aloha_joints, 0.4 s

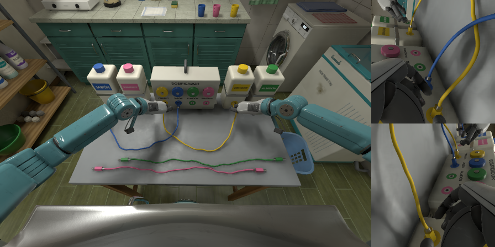R joints 44 56 -61 96 73 -28 -65, 536 -258 67, 60 -10 -79, 16 99 -1, 22, tips 17 21 106, 17 72 107, 6 43 74. L joints 38 35 -51 98 43 -44 -46, 537 121 68, 61 9 -79, -15 99 0, 22, tips 16 -21 107, 17 -73 108, 7 -44 74. Torso joints 384. Base. Head 0 56. Camera 115 0 579, 56 0 -83, 0 -100 0
[0.664, 0.609, -0.896, 1.719, 0.746, -0.759, -0.810, 0.23, 0.016, -0.021, 0.107, 0.017, -0.073, 0.108, 0.007, -0.044, 0.074, 0.776, 0.984, -1.067, 1.670, 1.275, -0.494, -1.137, 0.23, 0.017, 0.021, 0.106, 0.017, 0.072, 0.107, 0.006, 0.043, 0.074, 0.384, 0.000, 0.000, 0.000, 0.000, 0.977]

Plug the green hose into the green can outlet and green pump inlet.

[0.309, 0.585, -0.715, 2.099, 0.060, -1.085, -0.254, 0.22, 0.017, -0.022, 0.107, 0.017, -0.072, 0.108, 0.007, -0.044, 0.075, 0.220, 1.049, -0.602, 2.076, 0.353, -0.710, -0.214, 0.22, 0.017, 0.022, 0.107, 0.016, 0.073, 0.107, 0.006, 0.043, 0.074, 0.384, 0.000, 0.000, 0.000, 0.001, 0.976]
